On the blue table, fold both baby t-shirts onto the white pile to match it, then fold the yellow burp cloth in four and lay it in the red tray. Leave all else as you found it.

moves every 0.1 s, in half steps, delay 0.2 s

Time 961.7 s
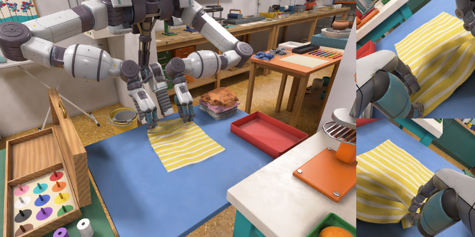C530 R464631465499600501552501415000t524554649i532571654m507566652e341536476 L502638493500600500454501589026t522463652i530417654m506415654e587586579

Lt500510500m500495500
Lt500509500i500499500
Lt501502500i500501500m500499500
L502504501t501496500
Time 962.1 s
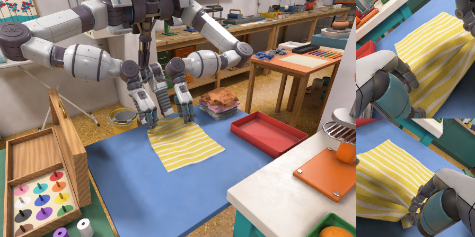C530 R464631465499600501552501415000t524554649i532571654m507566652e341536476 L502637493500600500454500589046t521474653i530408654m506408654e587587579

L500504503t501484498i500508499m500504500
Lt502471494i500516497m500508498
Lt503465490i500521495m500512497
Li500516496m500511498
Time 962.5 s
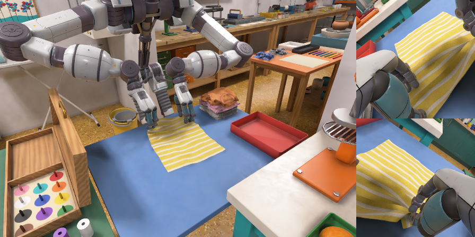C530 R464631465499600501552501415000t524554649i532571654m507566652e340536476 L502637493500600500454500589044t522474653i530410654m506408654e588587579

L500502500t501491498i500507499
Lt499502503i500501501m500502501
L500502500t499507504i500498502m500500502
L500504500t499508504
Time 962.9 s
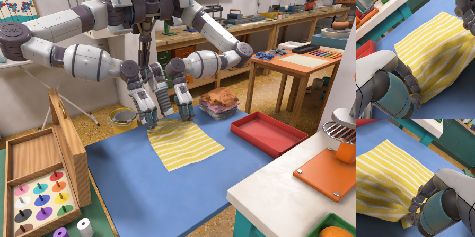C530 R464631465499600501552501415000t524554649i532571654m507566652e340536476 L502638493500600500454500589002t524446646i530426651m506421651e587587579

Lt499508503m500500501
Li500497501m500500501
Lt499504501i500497501
Lt499506501i500496501m500498501
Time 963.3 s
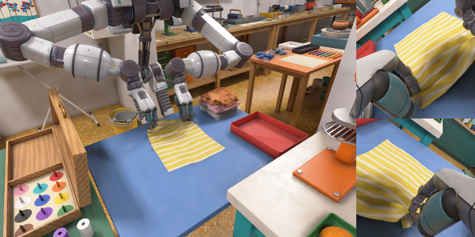C530 R464631465499600501552501415000t524554649i532571654m507566652e340536476 L502638493500600500454501589009t522453651i530426653m506422653e587587579

L499506502t499511502i500493501m500495501
L499504502t499514502i500490501m500493501
Lt500514502i500491501m500493501
Lt500513501i500493501m500494501
Lt500511501i500495501
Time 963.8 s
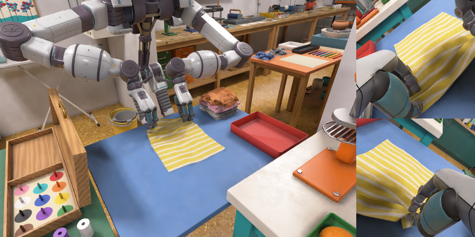C530 R464631465499600501552501415000t524554649i532571654m507566652e341536476 L502638493500600500454500589021t521460652i530420654m506419653e587587579

Lm500497501
L500504500t500502501i500498501m500499501
Lt501497500i500501500
L502506501t502483497i500509498m500504499
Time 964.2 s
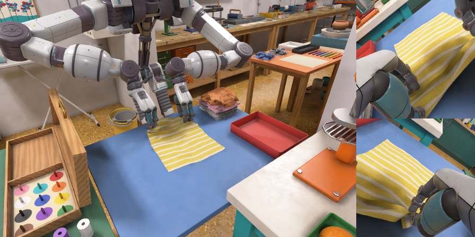C530 R464631465499600501552501415000t524554649i532571654m507566652e341536476 L502638493500600500454500589037t521471653i530414654m506414654e587587579

L500506503t503470492i500518495m500509497
L499504502t503467489i500520494m500511496
Lt502477491i500515495m500509497
L500502500t501490497i500508498m500505500
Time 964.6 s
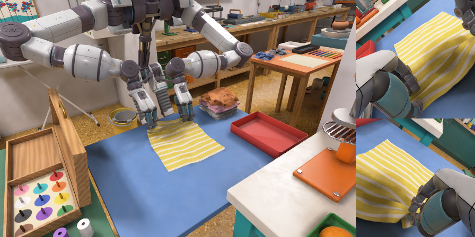C530 R464631465499600501552501415000t524554649i532571654m507566652e341536476 L502638494500600500454500589007t523451649i530426651m506420652e587587579

Lt500496499i499505499m500502501
Lt499501501i499503500m500500501
L500504500t499504502i500501501m500500501
Lt499506503i500500501m500499501
Lt499506503i500498502m500499502
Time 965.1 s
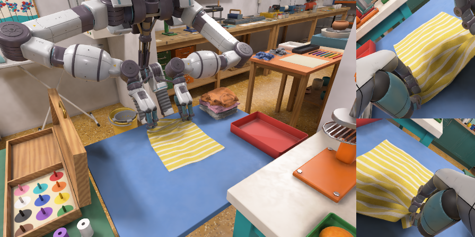C530 R464631465499600501552501415000t524554649i532571654m507566652e340536476 L501638494500600500454500589001t523448648i529427652m506425652e587587579

Lt499505502
Lt500505501i500496501m500498501
L500506503t500508502i500494501m500497501
Lt500510502i501493501m500495501
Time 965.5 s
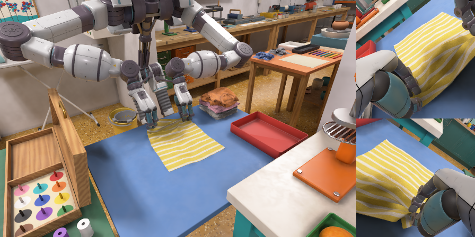C530 R464631465499600501552501415000t524554649i532571654m507566652e341536476 L501638494500600500453500589006t522453651i529428653m506425653e587587579

Lt499510502i501494501
L500506500t499510502i500495501m500496501
L500506500t499505502i500498501m500499501
L500504500t500500501
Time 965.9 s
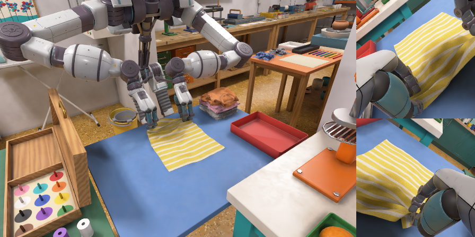C530 R464631465499600501552501415000t524554649i532571654m507566652e341536476 L501638494500600500454500589016t522459652i530423654m506422654e587587579

L500506503t501493499i500504499m500502500
L500506503t501486496i500509497m500505498
hold
L500502500t501486495i500509497m500505498
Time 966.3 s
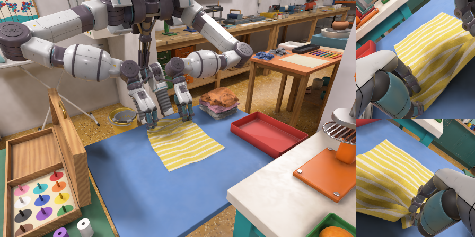C530 R464631465499600501552501415000t524554649i532571654m507566652e341536476 L501637494500600500454500589018t521460653i530421654m506421654e587587579

Lt501492497
L499502502i500505499m500502500
L500504500t500494498
L500504500t500496499i499504499
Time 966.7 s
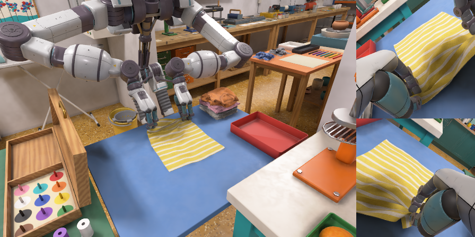C530 R464631465499600501552501415000t524554649i532571654m507566652e340536476 L501638494500600500454500589001t523449650i530428652m506426652e587587579

Lt500498500i500502500
Lt500501501i500500501m500500501
hold
Lt500494498i500504499m500502500
L499506502t501491497i500506498m500503499
Lt501484494i500511496m500506498
L499504502t502481492i499513495
L498504503t503474489i499517493m500508497
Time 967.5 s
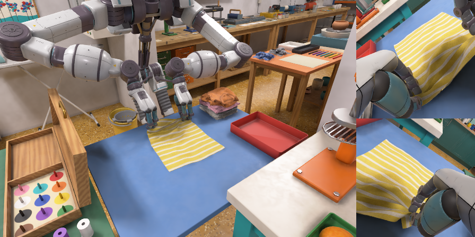C530 R464631465499600501552501415000t524554649i532571654m507566652e341536476 L501638494500600500453501589001t522450651i530429653m506428653e587587579

Lt503473488i499518493m501508497
L500504503i500519492
Lt503473487i500520492m501509496
Lt503472487
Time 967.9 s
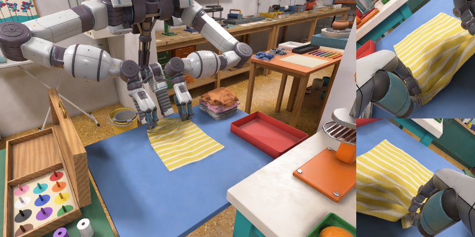C530 R464631465499600501552501415000t524554649i532571654m507566652e341536476 L501638494500600500453501589000t522449651i529429653m506430653e587588579

L499506502
L499504502i498521492
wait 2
R500498500 L500498500500502500500t503471487i499522491
R500496500 L501490498m500509497
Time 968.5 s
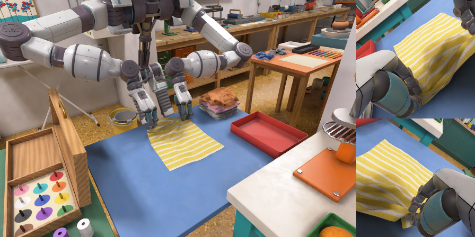C530 R464631465499600501552501415000t524554649i532571654m507566652e340536476 L501638495500600499453501589000t523449651i530428654m506431653e587588580

R501494498498498499500 L502482497502504501500
R501494498 L502476497m500509496
R500492497500498500500 L503476495500504500500t504470486m501509496
R501492496500498500500 L503476492500504500500i500523491
